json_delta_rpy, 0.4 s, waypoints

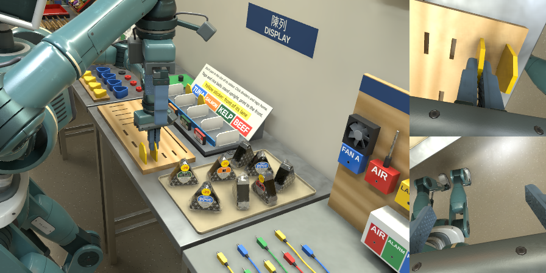R 324 -331 412, 0 0 -100, 0 -100 0, 110. L 380 83 64, 0 0 -100, -96 -26 0, 4. Base. Camera 229 -979 725, 24 83 -50, 97 -25 7

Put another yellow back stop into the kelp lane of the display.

{"left": {"position": {"x": 15.4, "y": 12.8, "z": 34.9}, "grip": 0.00}}
